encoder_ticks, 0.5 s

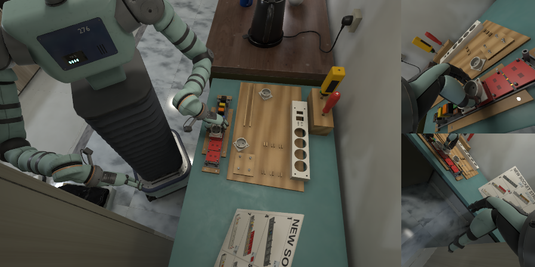R joints 34 29 -38 101 75 -82 12, 439 -51 109, 0 0 -100, 47 88 0, 81, tips 13 -10 103, 18 89 104, 3 90 105. L joints 5 34 -23 120 54 -146 151, 348 327 66, 0 0 -100, -37 -93 0, 37, tips 13 -14 105, 18 -63 105, 4 -64 105. Torso joints 370. Base. Camera 769 163 819, -50 12 -86, 38 92 -9
2438,2373,1615,3201,2897,1115,2190,81,13,-10,103,18,89,104,3,90,105,2102,2431,1792,3418,2659,384,3761,37,13,-14,105,18,-63,105,4,-64,105,370,0,0,2048

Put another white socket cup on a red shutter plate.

2438,2373,1615,3201,2898,1114,2190,81,13,-10,103,18,89,104,3,90,105,2095,2418,1796,3407,2620,414,3728,21,13,-25,103,17,-57,104,4,-60,104,369,0,0,2048
